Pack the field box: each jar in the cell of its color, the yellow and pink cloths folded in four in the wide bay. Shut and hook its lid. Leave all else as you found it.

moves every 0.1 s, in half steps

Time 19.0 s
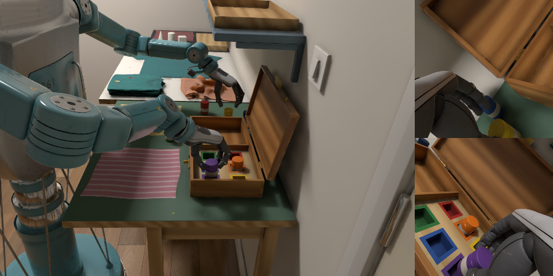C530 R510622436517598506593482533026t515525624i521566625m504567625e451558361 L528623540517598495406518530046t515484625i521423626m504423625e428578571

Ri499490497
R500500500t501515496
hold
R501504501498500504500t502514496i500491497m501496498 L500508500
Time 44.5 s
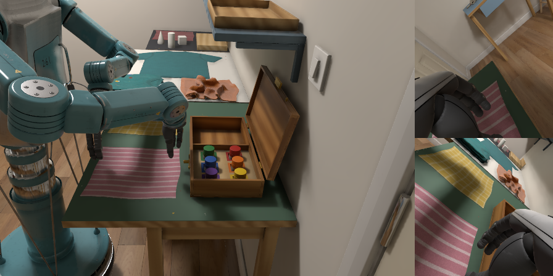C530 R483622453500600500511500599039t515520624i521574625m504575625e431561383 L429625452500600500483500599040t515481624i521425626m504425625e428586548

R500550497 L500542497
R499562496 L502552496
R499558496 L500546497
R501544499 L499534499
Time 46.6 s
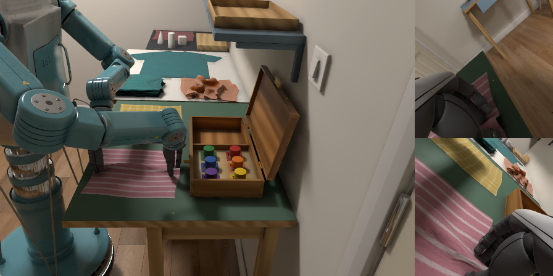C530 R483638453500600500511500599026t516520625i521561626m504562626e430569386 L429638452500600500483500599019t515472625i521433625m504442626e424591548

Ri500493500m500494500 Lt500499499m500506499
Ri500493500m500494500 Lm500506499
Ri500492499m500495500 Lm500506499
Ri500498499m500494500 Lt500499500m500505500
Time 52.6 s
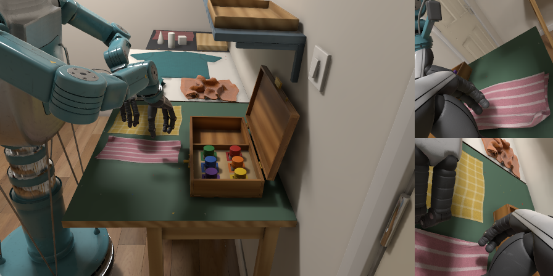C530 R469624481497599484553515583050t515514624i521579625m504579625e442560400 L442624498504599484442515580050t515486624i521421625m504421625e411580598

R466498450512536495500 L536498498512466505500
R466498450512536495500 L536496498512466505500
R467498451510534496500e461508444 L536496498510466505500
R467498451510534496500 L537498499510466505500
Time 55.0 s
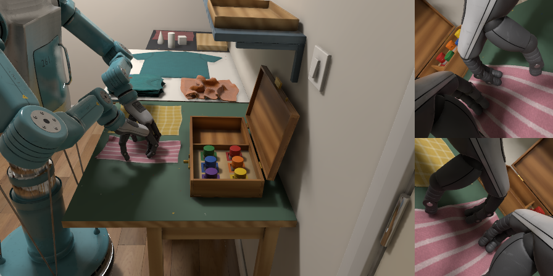C530 R454638468500600500592500540050t515514624i521579625m504579625e425577385 L455638488501600500411501545050t514487624i521421625m504421625e418593572

Rm500501501
Rt501503501i500497500m500498501 Lt501497500i500502500m500502500
Rt501505500i500495500m500496501 Lt501495500i500505500m500504500
Rm500495500
Ri500495500m500495500 Li500505500m500504500
Rt500505500i500495500m500495500 Lt500495500i500505500m500504500
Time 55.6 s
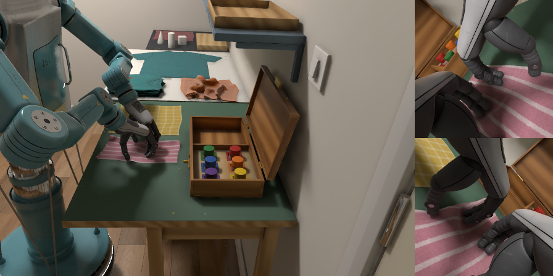C530 R454638468500600500592500540045t515515625i521574625m504576625e425577386 L455638488501600499411501545045t515484624i521424625m504425625e418593572

Ri500495500m500495500 Lm500504500
Rt501505500i500495500m500495500 Li500505500m500504500
Rt501506500i500495500m500495500 Lt501495500i500505500m500504500
Ri500495500m500495500 Li500505500m500504500
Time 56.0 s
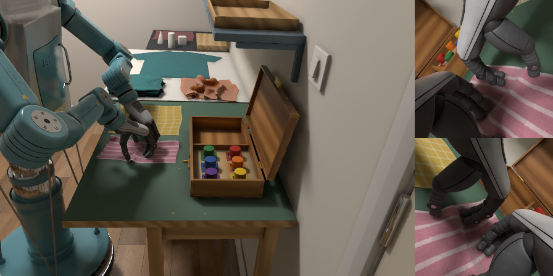C530 R454638468500600500592500540039t514516625i521569626m504572625e425577386 L455638488501600499411501545039t515482624i521426626m504429625e418593572

Rt501506500i500495500m500495500 Lt501495500i500506499m500504500
Rt501507500i500494500m500494500 Lt500495500i500507499m500504500
Rt501507500i500494500m500494500 L498508504m500504500
Rt501507500i500494500m500494500 Lt500495500m500504500
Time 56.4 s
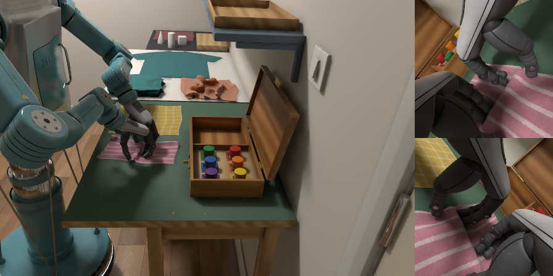C530 R454638468500600500592500540031t514519625i521563626m504567626e425577386 L454638488500600499411501545030t515478624i521431625m504434625e418593572

Rt501502500i500494500m500494500 Lt500495500i500504500m500504500
Rt501501499i500493499m500494499 Lt501495500m500505500
Ri500492499m500494499 Lt501494500i500503501
Ri500493499m500494499 Lt501493500i500504500m500505500
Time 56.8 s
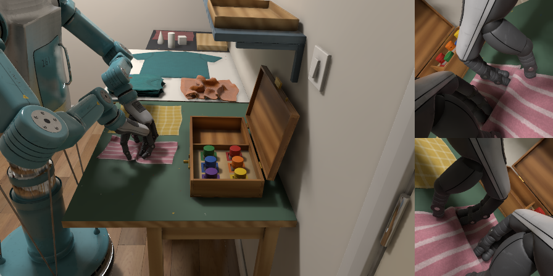C530 R454638468500600500592500540025t515519625i521556626m504562625e425577386 L454638488500600499411501545025t515476625i521435625m505437626e418593572

Ri500494500m500495500 Lt500493500i500505500m500501500
Ri500494499m500496500 Lt500493500i500506500
Ri500499499m500495500 Lt500497499i500505500
Rm500495500 Li500506500
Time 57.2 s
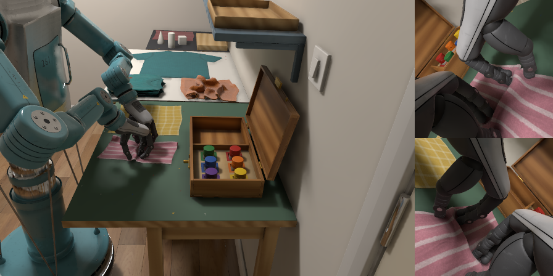C530 R454638468501600501592499540019t515520624i522553626m505556625e425577386 L454638488500600499411500545019t515472625i522440626m505437626e418593572

Rm500495500 Li500507499
Rt500503500i500499500m499500500 Li499507500
Rt501514498i499492497m500497498 Lt500495499i499505498m500502499
Rt502525494i498485494m500494496 Lt501484496i499512495m500506498
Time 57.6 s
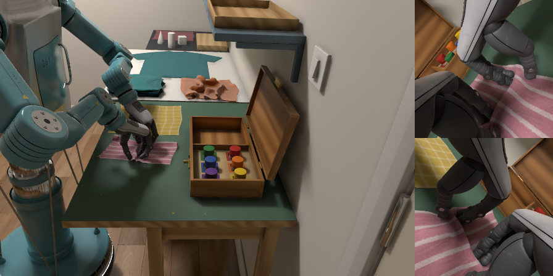C530 R454638468501600501592499540016t515522624i521552625m504554625e425577386 L455638488501600499411501545014t515470624i521443627m505438625e418593572

Rt503531490i498481491m501490495 Lt503474491i498518491m500509496
Rt502524492 Lt503474490i499517492m500509497
Ri499485493m500493498
Rt502523492i499484493 Li499516493
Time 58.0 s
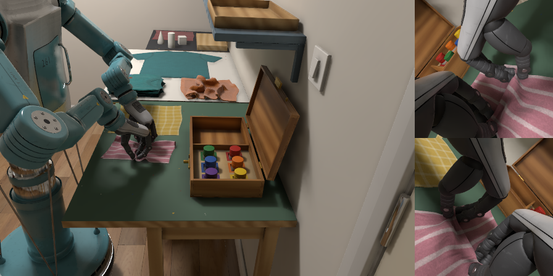C530 R454638468500600500592500540001t516532623i521547624m505549623e425577386 L455638488501600499411501545000t516461622i524448624m505444623e418593572

R500500497t502524491m500492497 L500502503t502478491m500506498
R500494497t502525491i497483492m501492497 L499494501
R500480497t502527490i498482491m501491497 L499480501t502479491i492514494m500506498
R500466497 L500466500
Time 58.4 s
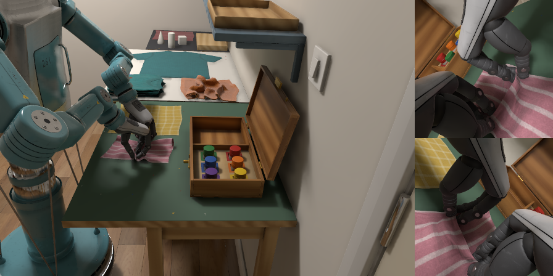C530 R454636468500600500592500540001t516531624i521546624m506547624e425576385 L454636488500600500411500545000t515456621i527450624m504448623e418592572

R500460497t502529489m500491496 L501460501t503482491i492516493m500505498
R499462499m499491495 L501462501i495518492e517482501
R500476500 L503476503t505482492m500506498
L501490504t505481491i496519491
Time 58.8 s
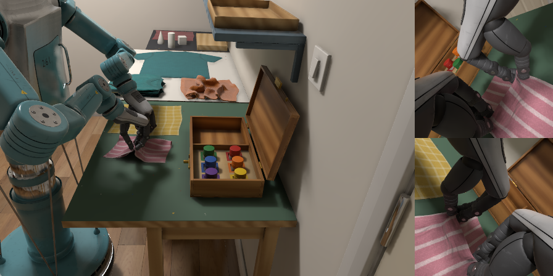C530 R454629468500600500592500540000t516531624i521546624m507546624e426573384 L454629488500600500411500545000t512456621i522449625m504448623e421589572

Li497520491
Lt506480491m501506497
Li498521490
hold
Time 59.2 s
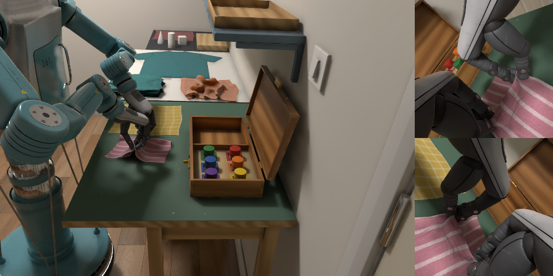C530 R454629468500600500592500540000t516531624i521546624m506546624e426573385 L454629488500600500411500545000t511456621i521449626m504450623e421589572

hold
Lt507479491
Lm500505498
hold
Lt506479490
R501496499 L503498503i497522489m501506497
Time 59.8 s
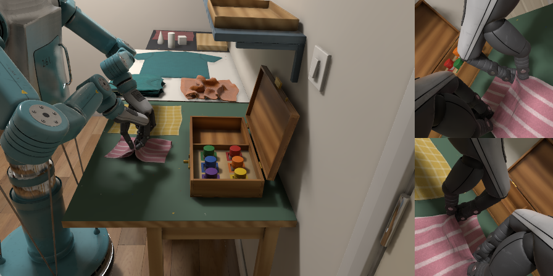C530 R454629468500600500592500540000t516531624i521546624m506546624e426573385 L454629488500600500411500545000t512456622i521449626m504450623e421589572

R508484500500498500500 L508486506500498500500
R518466505500496500500 L516466509500496500500
R531442510500494500500e527462506 L526440517501492501500
R544424519499492499500e536452513 L541424525501490499500t506479490
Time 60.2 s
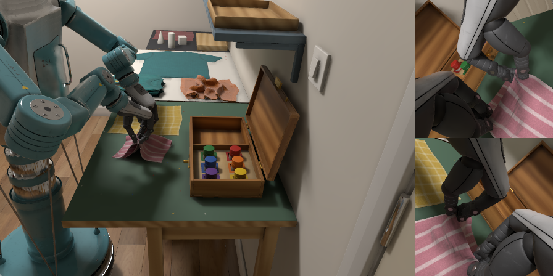C530 R458622469500600501591499542000t516531624i521546624m506546624e429569385 L457622490500600500409500542000t512455622i522450626m504449624e424587572

R559422530499490496500e540454523 L556422536500490494500i496521490
R571438541499490490500 L570438548502492487500
R582466550501494480500 L580468557503496479500m501507496
R591494553502498472500 L589496560502498472500t506479490i496522489m501508496
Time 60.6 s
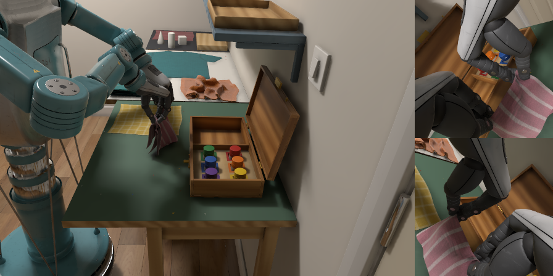C530 R472609478508600501588493547000t516531624i521547624m506546624e437563393 L471609498508600500408508538000t512455622i523450626m504449624e427580577

R595514546500500470500 L596516553503500470500
R599526535500500470500e516518545 L601526541502500472500e490498519
R604534520502500472500e509518537 L603534525503500473500e499502501
R604538511503500473500m499491495e504522531 L602538518501500475500e502508485
